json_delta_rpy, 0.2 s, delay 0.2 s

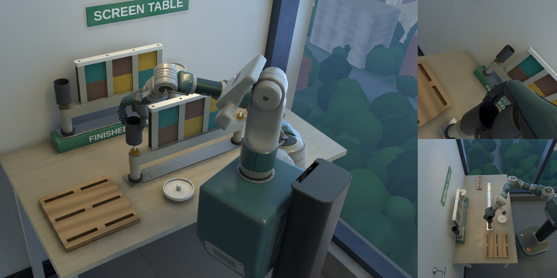R 598 -171 240, 3 2 -100, 100 9 3, 47, tips 15 16 124, 24 77 125, 6 78 125, -10 43 56, -22 41 51. Base. Camera -298 678 1073, 47 -67 -58, -78 -62 7

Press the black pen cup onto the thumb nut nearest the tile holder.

{"arm": {"grip": 0.33}}
